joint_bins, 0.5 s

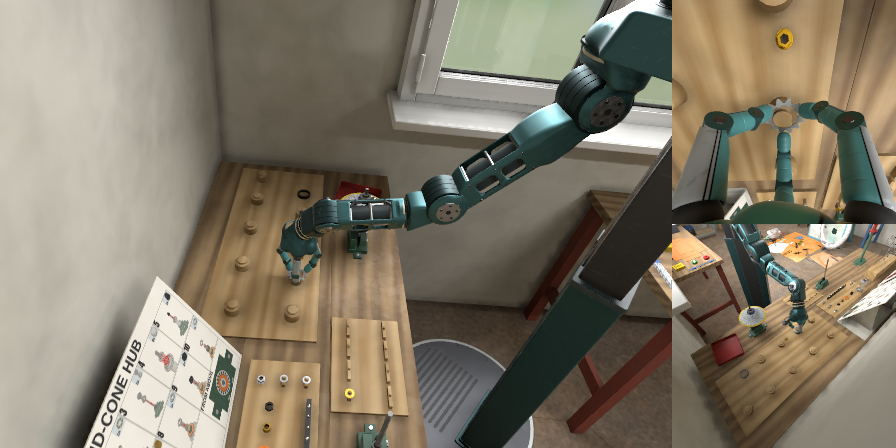R joints -45 35 49 -28 -53 -133, 488 351 46, 0 1 -100, -99 -15 0, 37, tips 0 -24 152, 25 14 153, -24 14 153. Torso joints 728. Base. Camera -43 929 914, 45 -61 -66, -74 -66 11

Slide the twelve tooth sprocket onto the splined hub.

135 109 210 144 72 95 38 128 128 128 128 128 128 128 128 128 128 128 128 128
